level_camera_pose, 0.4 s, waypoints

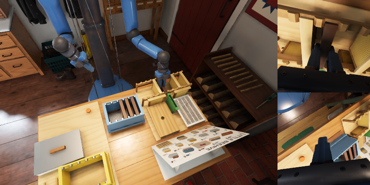R -276 676 622, 49 87 5, 86 -50 9, 0. L 195 813 609, 9 97 -24, 93 0 36, 20. Base. Camera 921, 3 83 55, 100 -4 0
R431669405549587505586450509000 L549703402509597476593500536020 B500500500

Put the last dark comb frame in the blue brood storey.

L549701402509597476593500536000
